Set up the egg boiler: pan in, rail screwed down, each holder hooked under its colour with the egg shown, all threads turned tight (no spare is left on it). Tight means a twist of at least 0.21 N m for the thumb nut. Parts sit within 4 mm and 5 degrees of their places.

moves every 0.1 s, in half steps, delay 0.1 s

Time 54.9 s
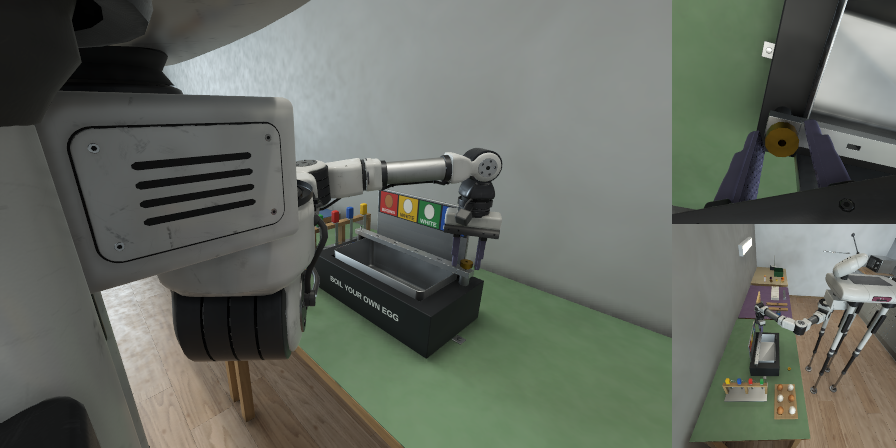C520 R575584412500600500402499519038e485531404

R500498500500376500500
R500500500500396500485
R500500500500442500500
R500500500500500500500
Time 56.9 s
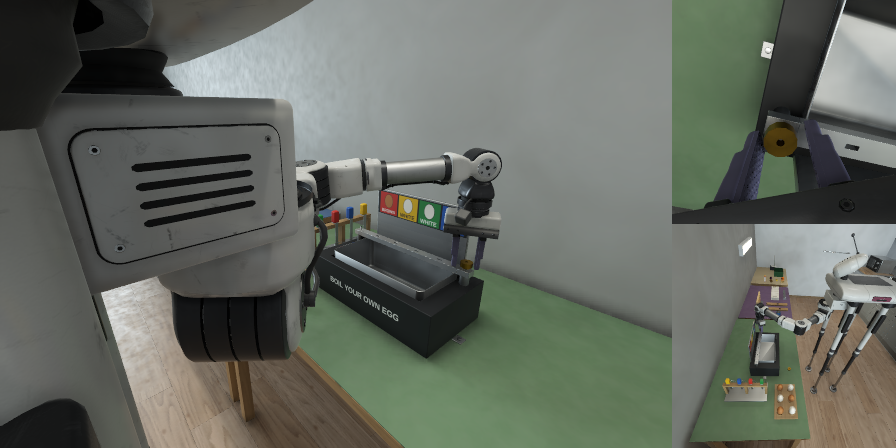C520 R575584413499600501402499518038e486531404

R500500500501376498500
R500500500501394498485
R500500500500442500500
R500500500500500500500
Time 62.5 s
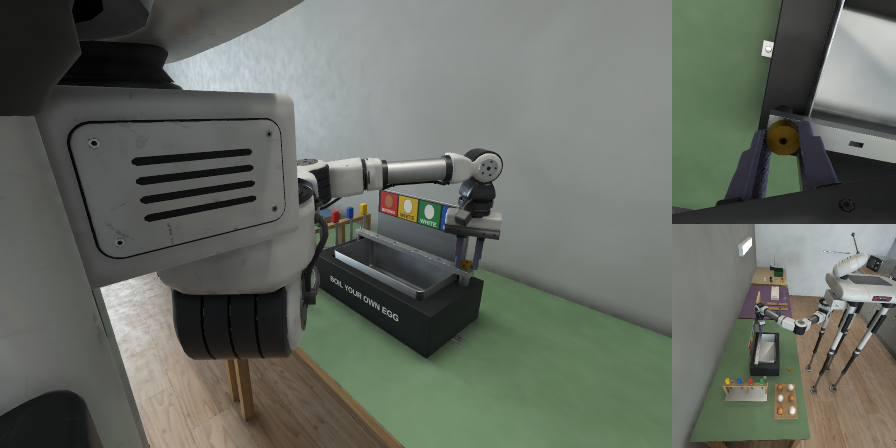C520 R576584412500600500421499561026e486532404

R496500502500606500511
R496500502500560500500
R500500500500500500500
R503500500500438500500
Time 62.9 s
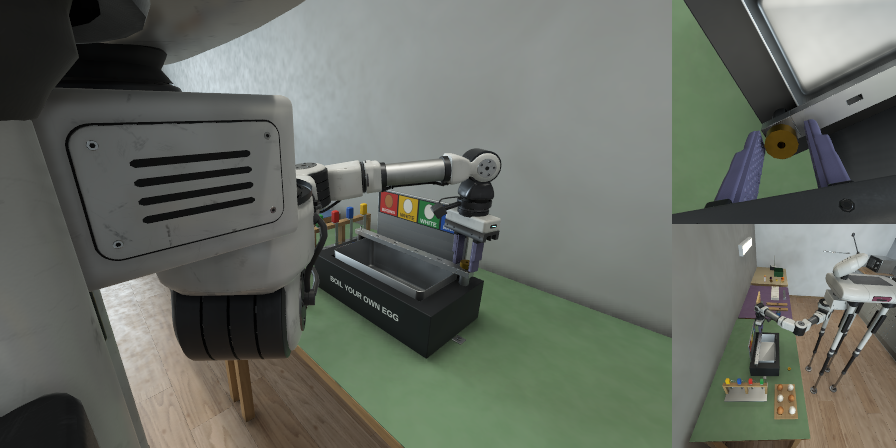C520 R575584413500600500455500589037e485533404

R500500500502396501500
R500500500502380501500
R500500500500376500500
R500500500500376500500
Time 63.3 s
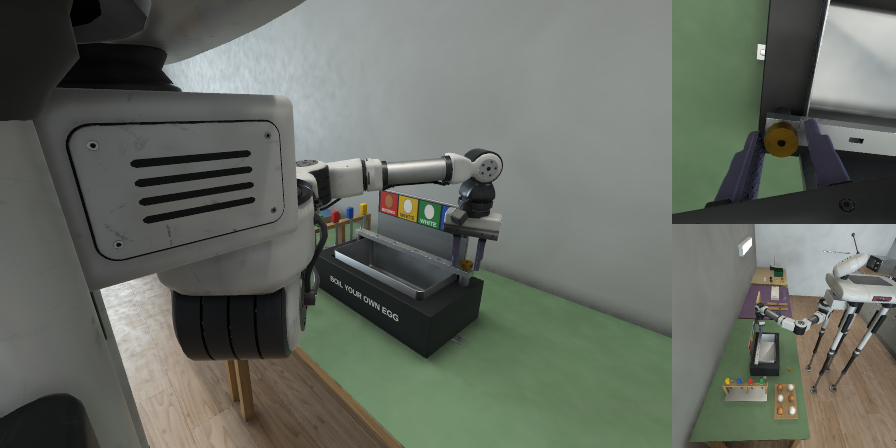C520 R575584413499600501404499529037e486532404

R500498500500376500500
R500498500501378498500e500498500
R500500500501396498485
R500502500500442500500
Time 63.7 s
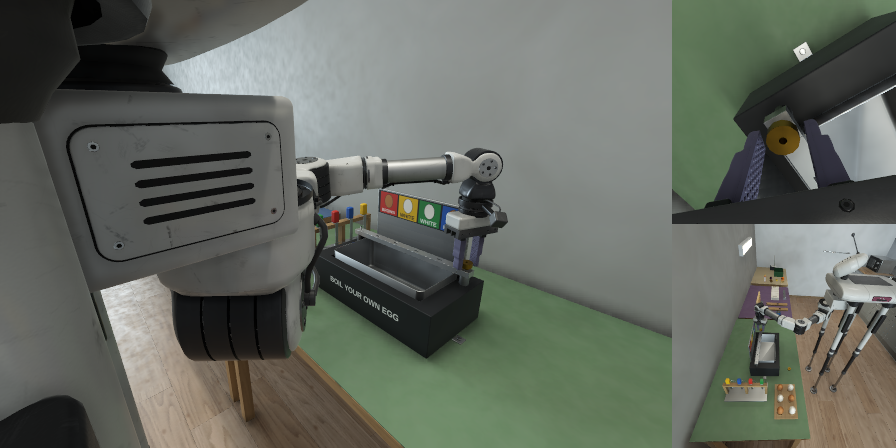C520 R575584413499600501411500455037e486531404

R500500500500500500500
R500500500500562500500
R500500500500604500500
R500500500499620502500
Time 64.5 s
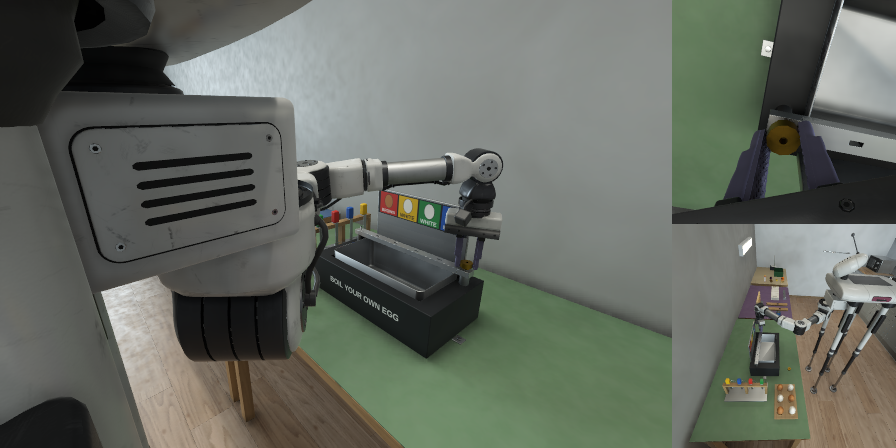C520 R576584413500600501421499562028e486532404

R496500499499604502510
R494500501499558502500
R494500501499500502500
R494500501499438502500
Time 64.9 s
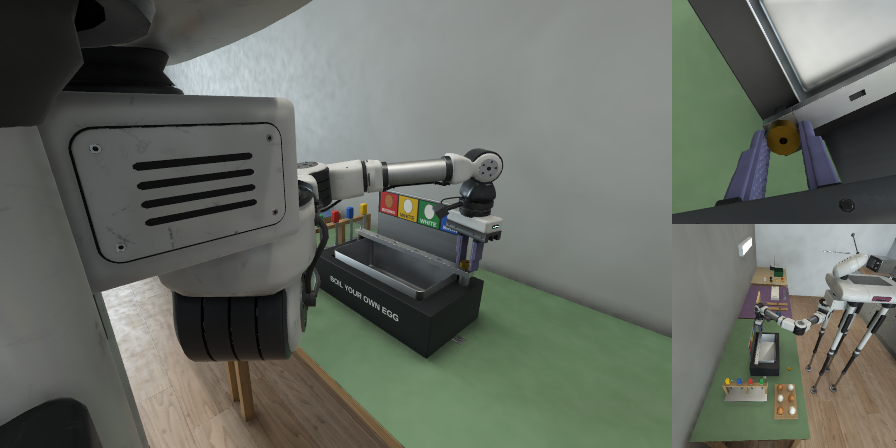C520 R576584412500600501455500589028e486533404

R494500501499396502500
R494500501499378502500e500498500
R494500501499374502500
R496500499499374502500
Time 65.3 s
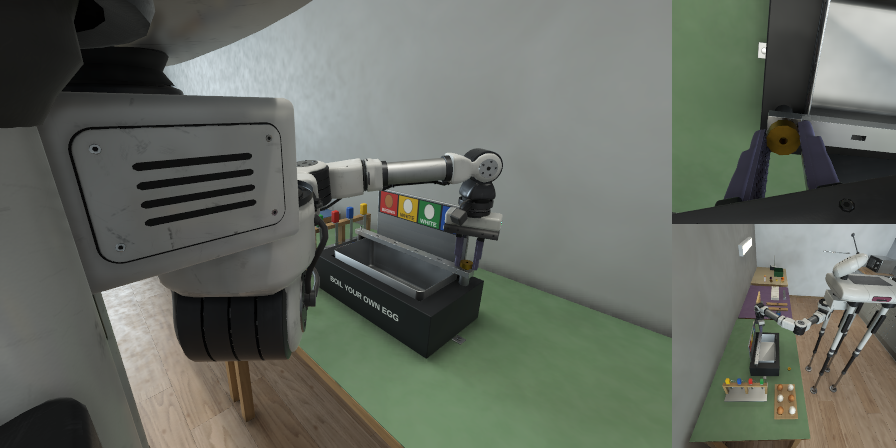C520 R575584413500600501405500531032e485532404

R498500499500374500500
R500500500500374500500
R500500500500394500500
R500500500500440500500e500500500
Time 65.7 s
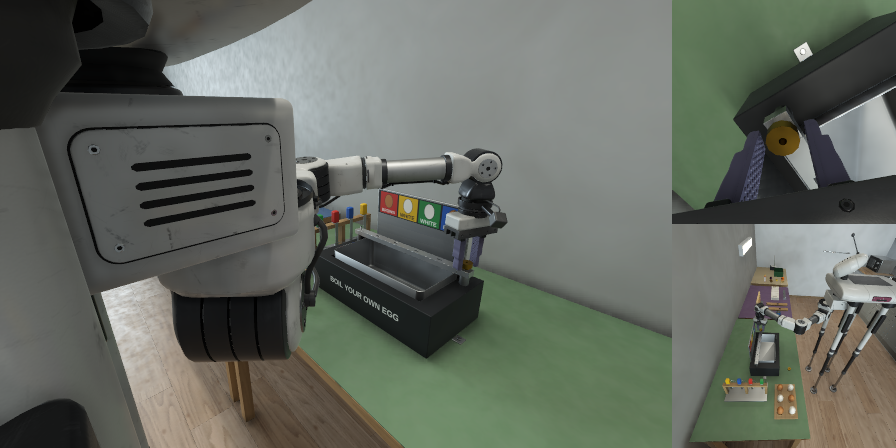C520 R575584413500600501415500448038e485530404

hold
R500500500
hold
R500500500500500500485
R500500500
R500500500500520500500
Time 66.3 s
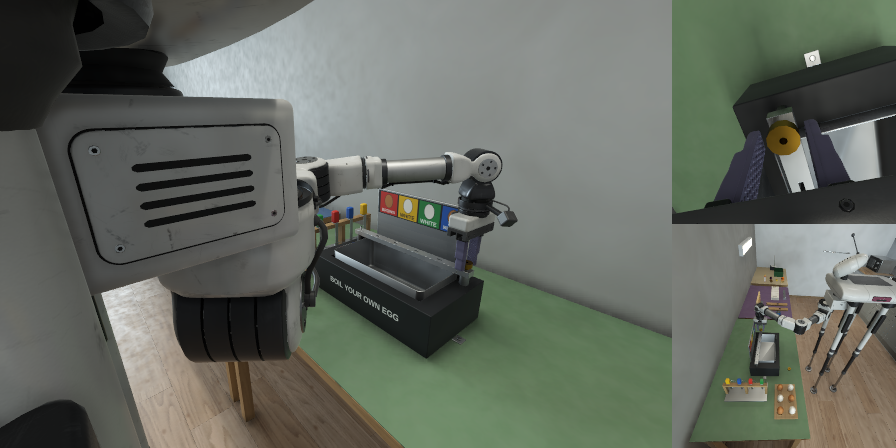C520 R575584413500600501420500440038e485530404

R500500500500566500500
R500500500500604500500
R500500500500620500500
R498500499500622500491
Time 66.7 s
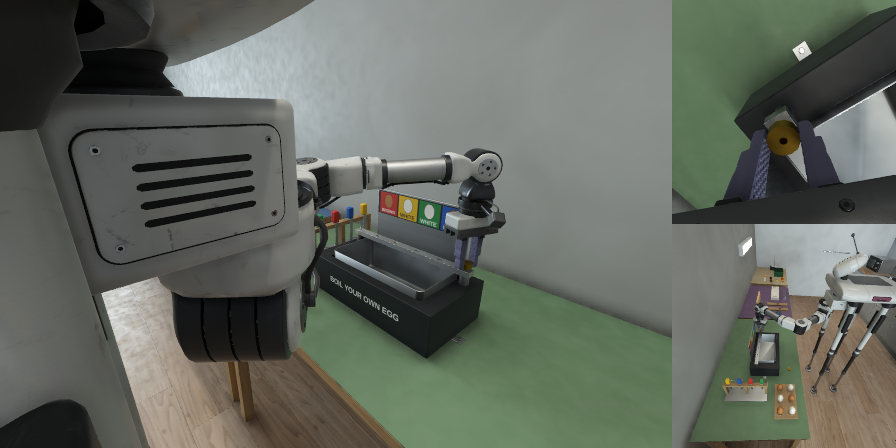C520 R575584413500600501401500489028e485531404

R498500499499624502500
R497500500499624502500
R496500499500624500500
R496500499500604500510
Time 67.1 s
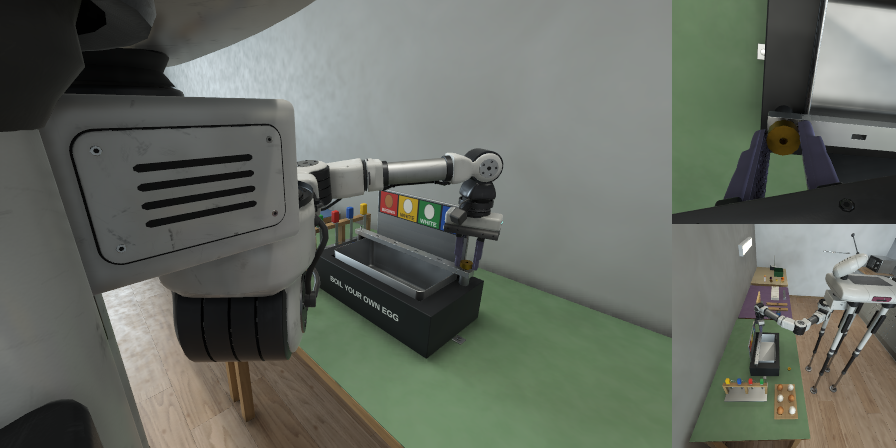C520 R576584413500600501429499570028e486533404

R494500501499558502500
R494500501499500502500
R494500501499438502500
R497500500500396500500e497500500
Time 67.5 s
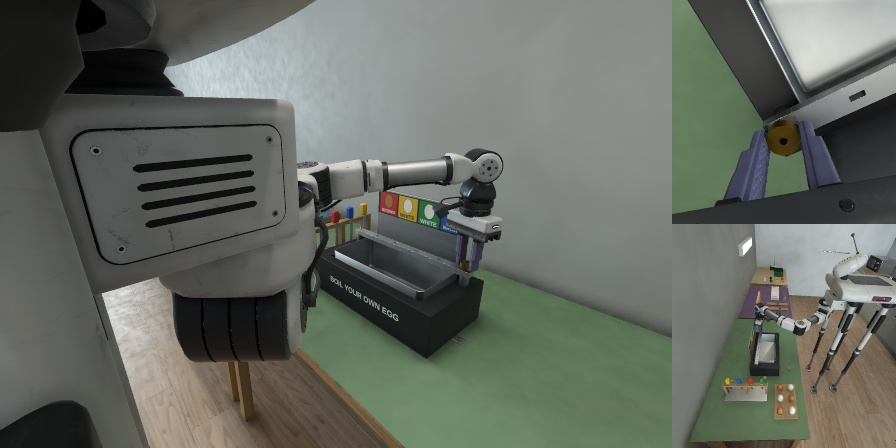C520 R575584413500600500450500587037e485533404

R500502500502378501500
R501502498500376500500
R500500500500378500500
R500498500500378500500
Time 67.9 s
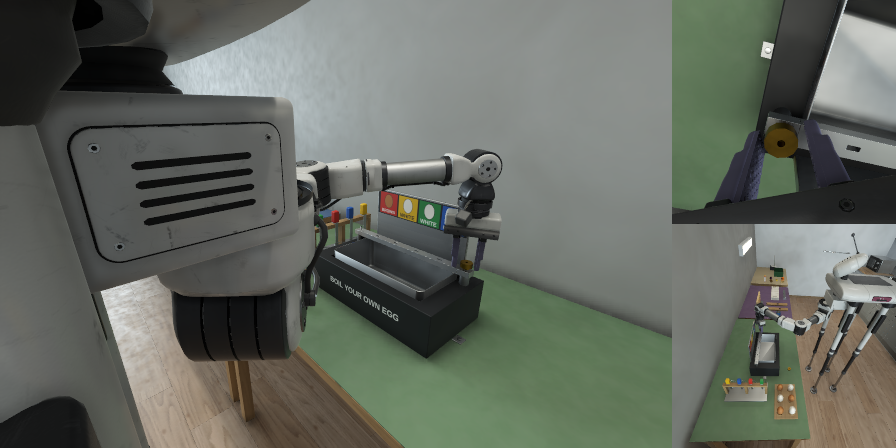C520 R575584412499600500402499518038e485532404

R502498501500376500500
R502500501500394500485e500500500
R500500500500442500500
R500500500500500500500
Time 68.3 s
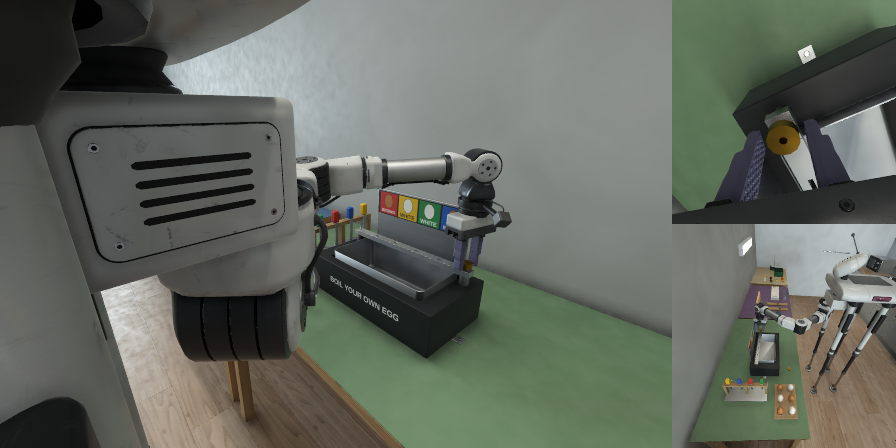C520 R575584413499600500418500443038e485531404

R500500500500562500500
R500500500500604500492
R498500499500620500500
R498500499500622500500
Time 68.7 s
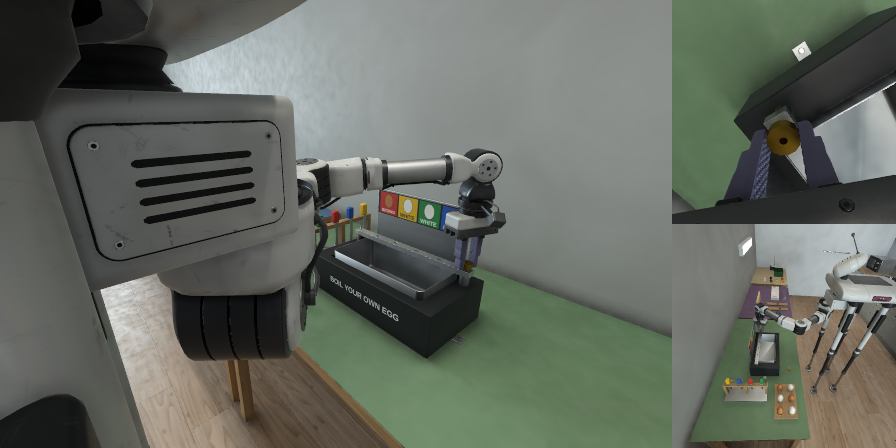C520 R575584413499600501401500488027e486532404

R498500499500624500500
R498500499499624502500
R496500499499624502500
R496500499499604502511
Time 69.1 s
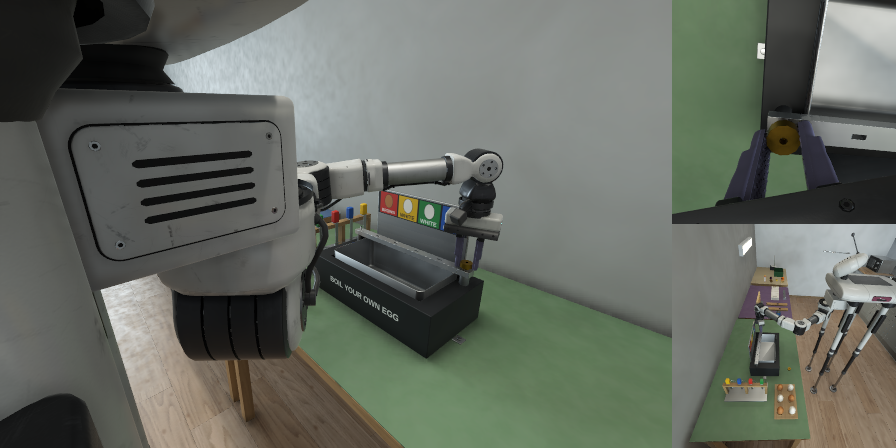C520 R576584413500600501428499570027e486533404

R494500501500558500500
R494500501500500500500
R494500501499438502500
R497500500499396502500
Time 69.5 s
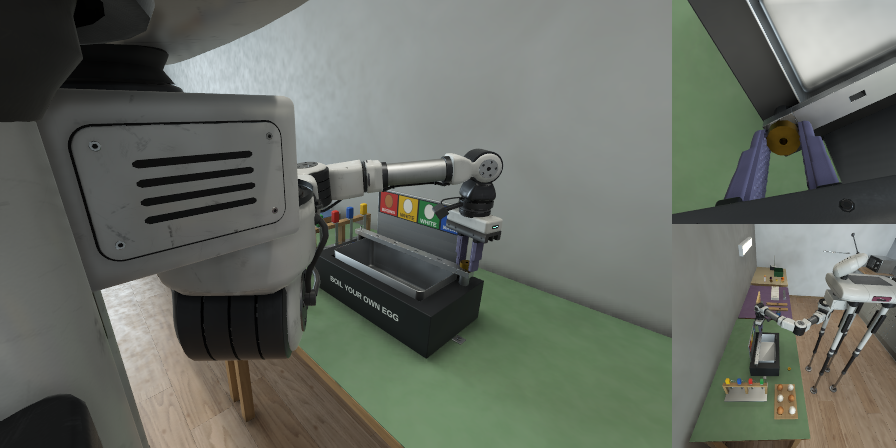C520 R575584413500600501450499587037e485533404

R500500500500380500500e500500500
R500500500500376500500
R500500500500376500500
R500500500500376500500
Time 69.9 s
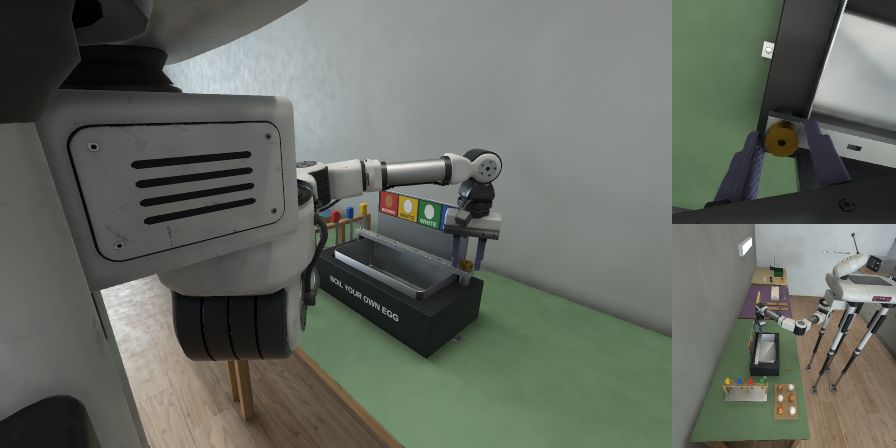C520 R575584413500600500402500518038e485532404

R500500500500378500500
R500500500500396500484
R500500500500442500500
R500500500500500500500
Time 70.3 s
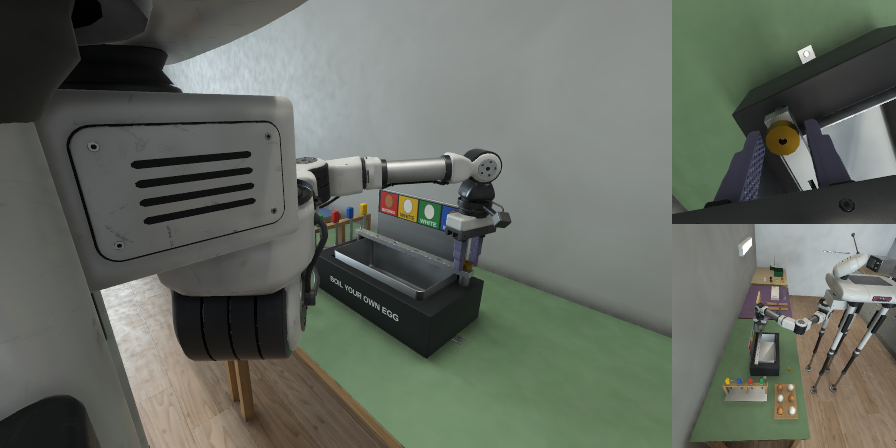C520 R575584413500600500415500448038e485530404

R500500500500562500500
R500500500500604500500
R498500499500620500500
R498500499500622500500
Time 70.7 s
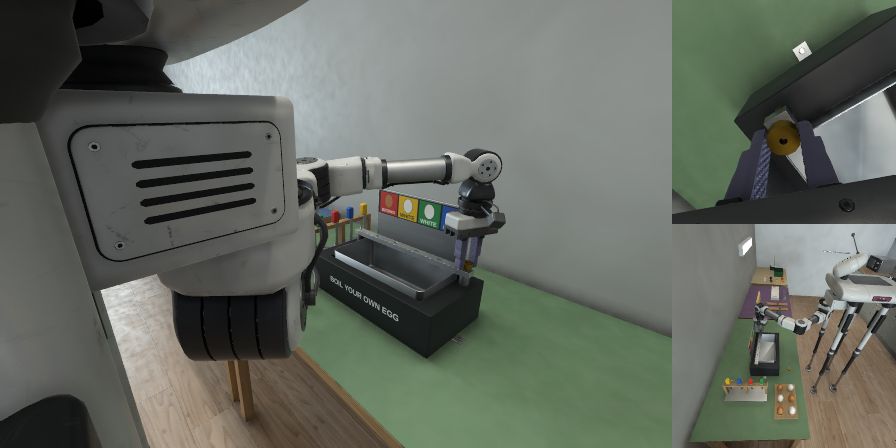C520 R575584413500600501401500489027e485531404

R498500499499624502493
R497500500499624502500
R496500499500624500504
R496500499500604500511
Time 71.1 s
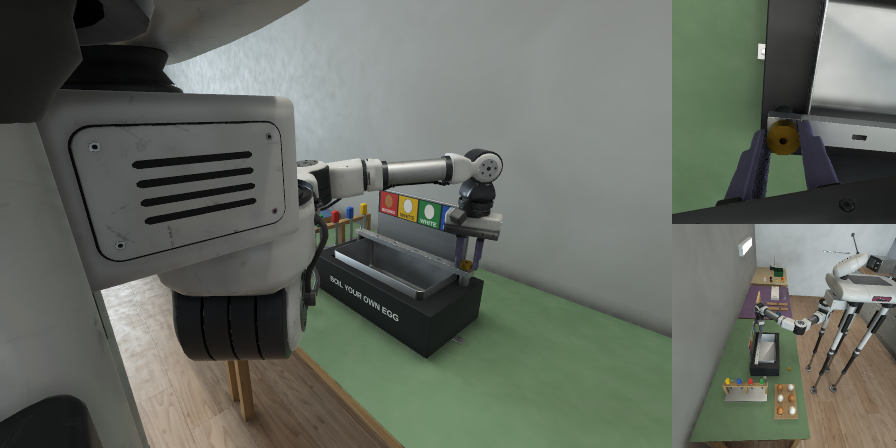C520 R576584413500600500428500570027e486532404

R496500499502558501500
R498500503502500501500e500506500
R499500502500440500500
R500500500500396500500
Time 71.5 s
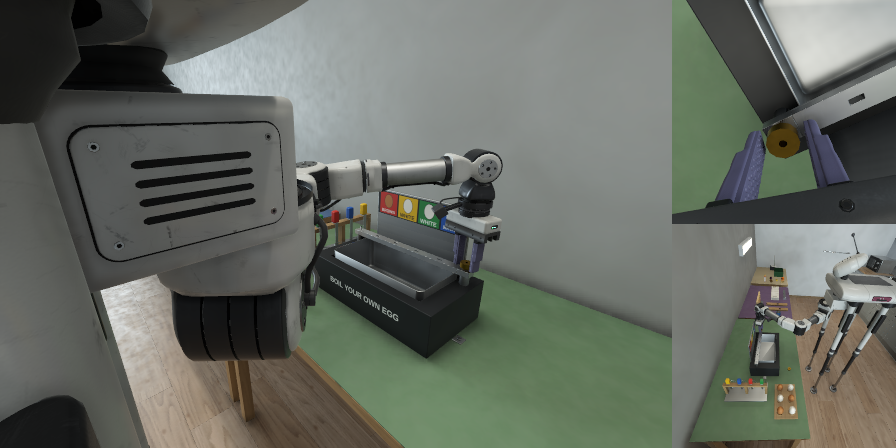C520 R575584413500600501450499586038e485533404

R500500500500380500500
R500500500500378500500
R500500500500376500500
R500498500500376500500
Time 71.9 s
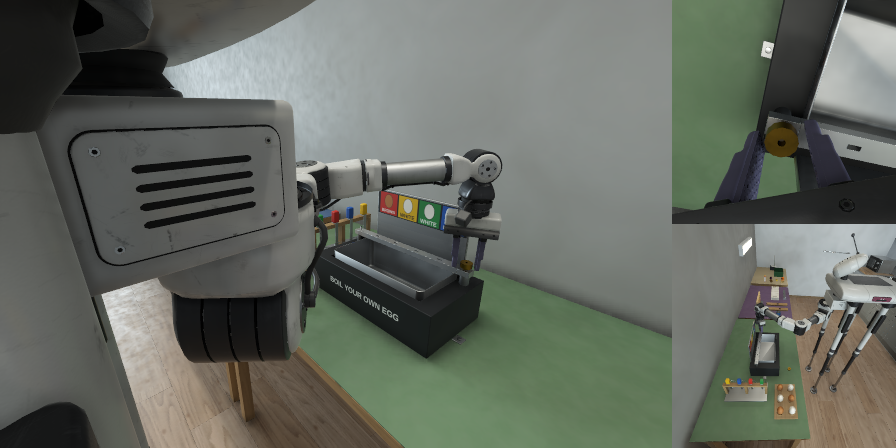C520 R575584413499600501402499519038e485531404

R500500500500376500500e500498500
R500500500500396500500
R500500500500442500500
R500500500500480500500
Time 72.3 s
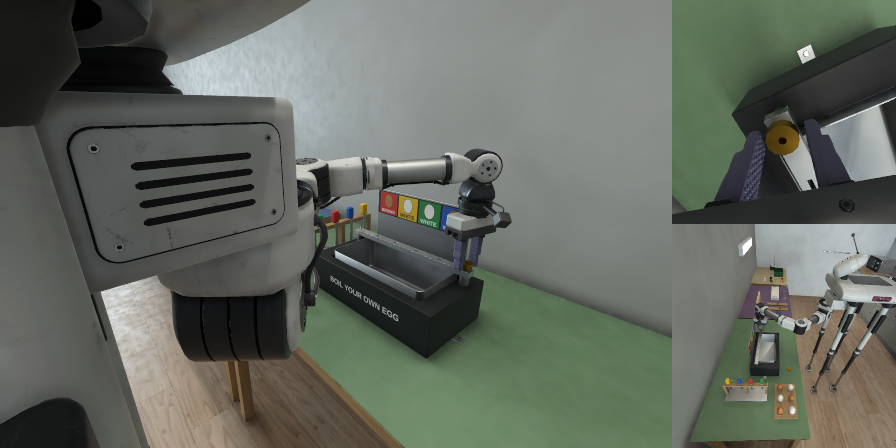C520 R575584413499600501418500443038e485531404

hold
hold
R500500500500502500485
R500500500500510500500
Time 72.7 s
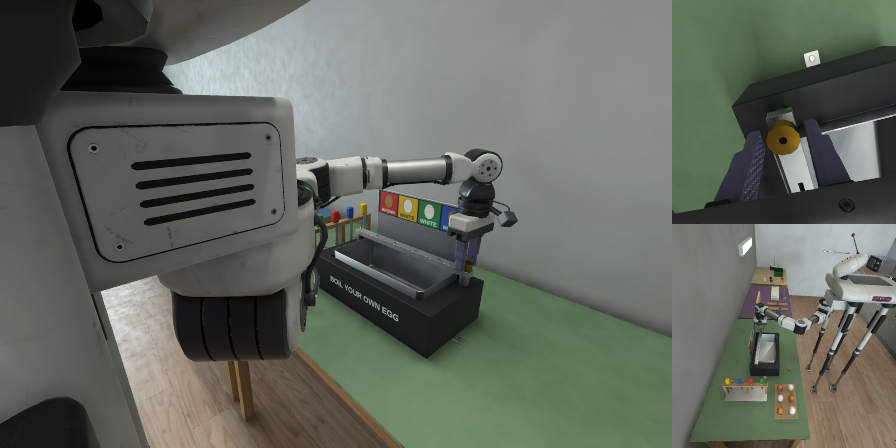C520 R575584413499600501420500441038e485531404

R500500500500550500500
R500500500500594500500
R500500500500618500500
R498500499500622500494
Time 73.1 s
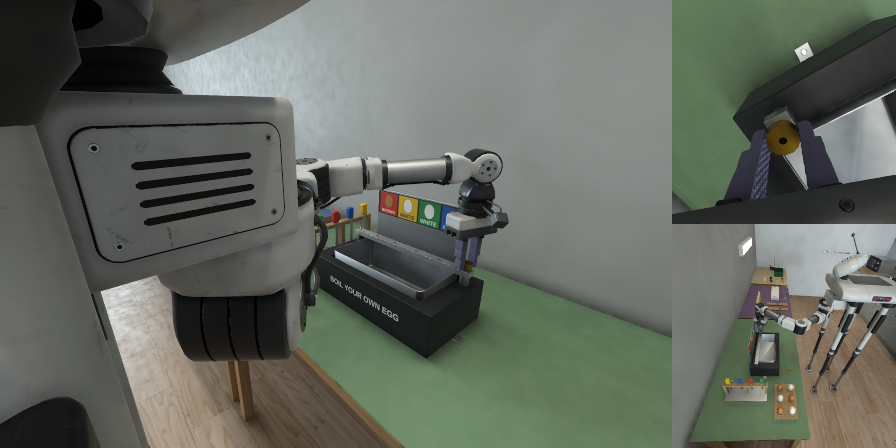C520 R575584413499600501402500482026e486532404

R498500499499624502500
R497500500499624502500
R497500500499624502500
R496500499499614502512
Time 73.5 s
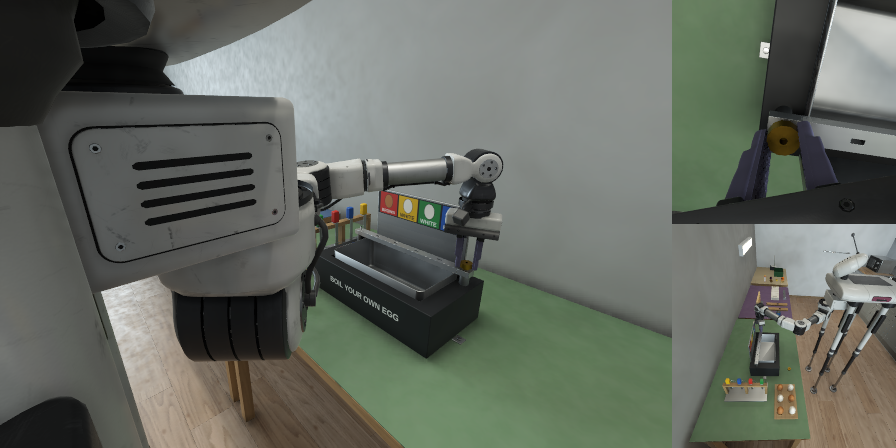C520 R576584413500600501424499565026e486533404

R496500499500572500500
R494500501500520500500
R494500501499456502500
R494500501499404502500
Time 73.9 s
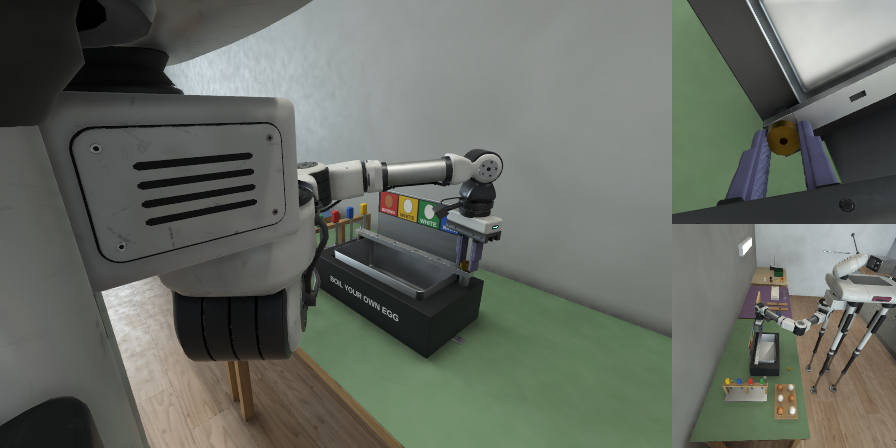C520 R576584412500600501457499590026e485533404

R499500502500380500500e500500500
R500502500500378500500
R501500498500378500500
R500500500500376500500
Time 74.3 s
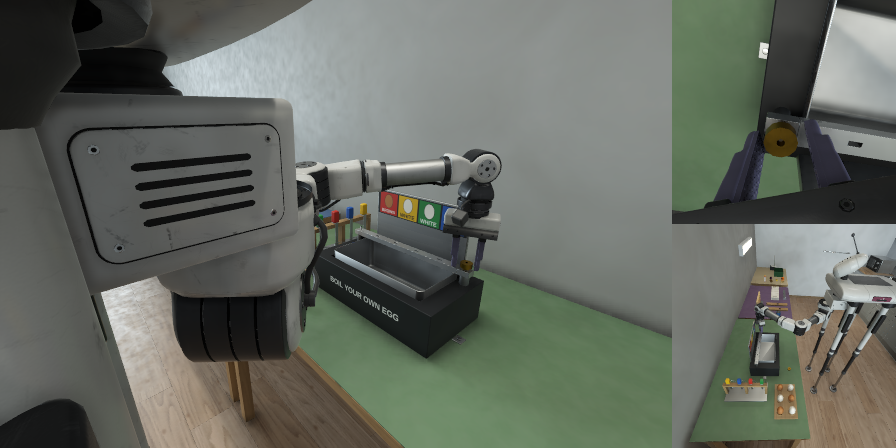C520 R575584413500600500403500525038e485532404

R500500500500376500500
R500500500500384500484
R500500500500426500500
R500500500500480500500
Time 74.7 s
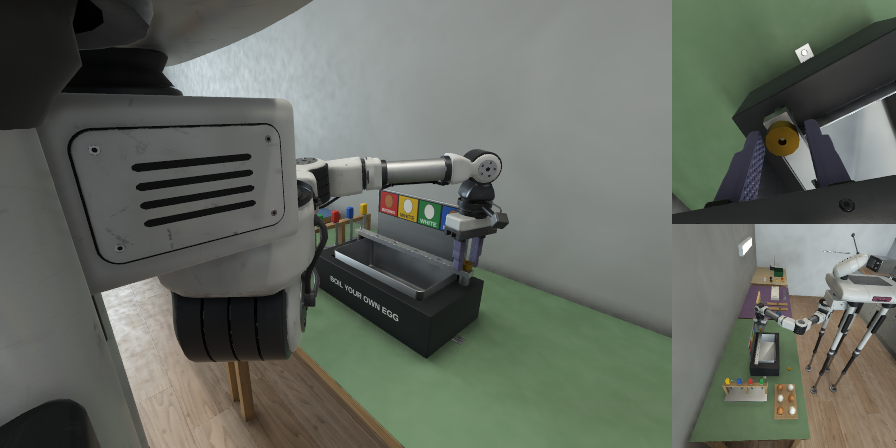C520 R575584413500600501417500445038e485530404

R500500500500546500500
R500500500500594500500
R500500500500618500500
R498500499499624502500
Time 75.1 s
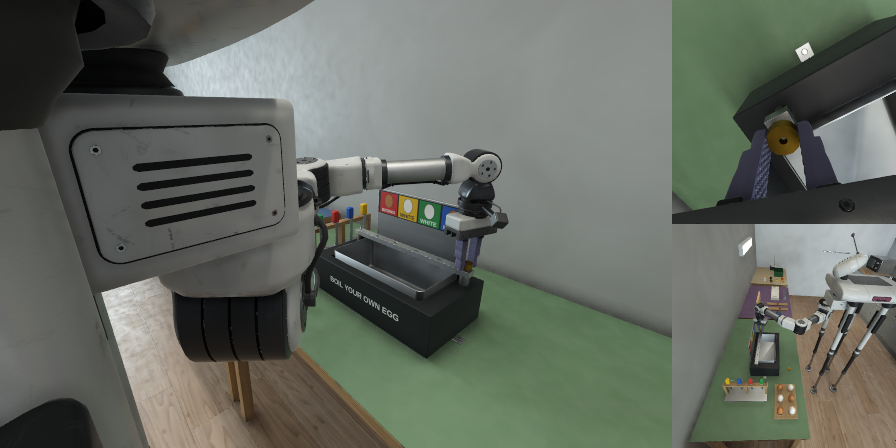C520 R575584413500600501402500481026e485531404

R498500499499626502494
R497500498500626500500
R496500499500624500500
R496500499499616502512
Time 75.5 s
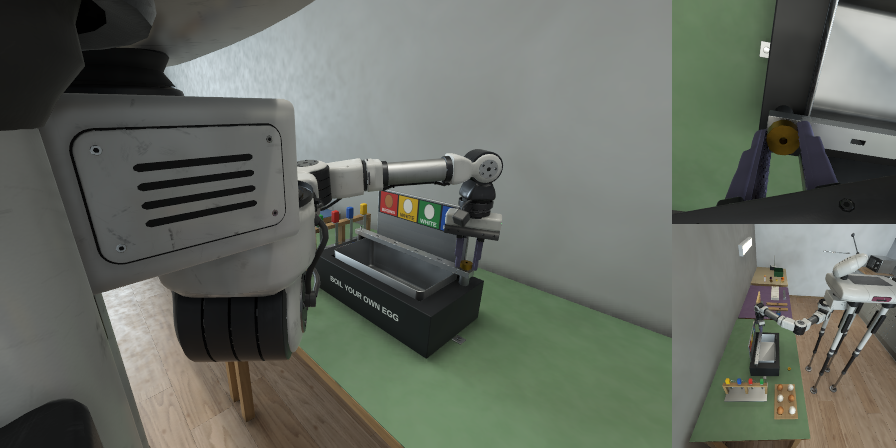C520 R576584413500600501424500565026e486532404

R496500499499576502500
R494500501499522502500e497506500
R497500500500456500500
R500500500502406501500
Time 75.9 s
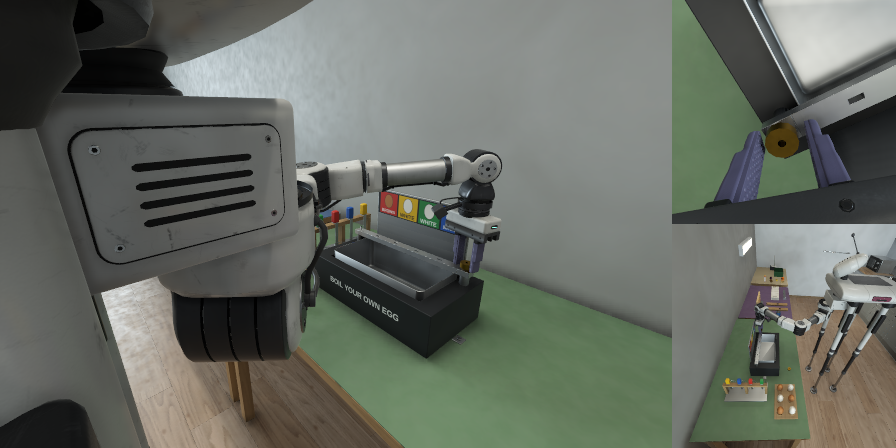C520 R575584413500600500453500589038e485533404

R500500500502382501500
R500500500500378500500e500500500
R500500500500376500500
R500500500500376500500
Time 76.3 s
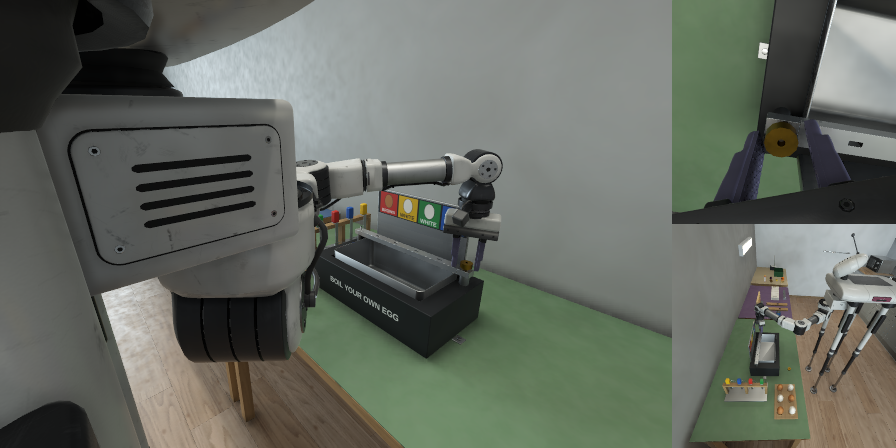C520 R575584413499600501407499536038e485532404

R501500498500378500500
R500498500501386498485
R500500500501426498500
R500500500500480500500
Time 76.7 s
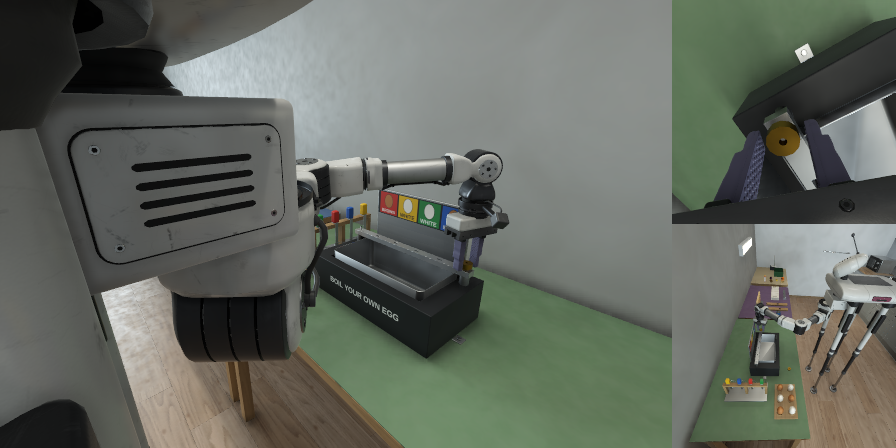C520 R575584413499600501416500445038e485531404

R500500500499544502500
R500500500500594500500
R500500500500618500493
R498500499500624500500
